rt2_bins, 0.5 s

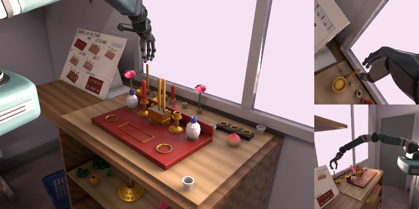R 832 58 187, -1 0 -100, 100 6 -1, 26, tips 15 27 124, 24 67 126, 6 67 125. Base. Camera -196 -553 509, 80 43 -42, 48 -88 1

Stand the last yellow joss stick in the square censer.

0 130 129 119 128 128 128 186 128 128 128 128 128 128 128 128 128 128 128 128
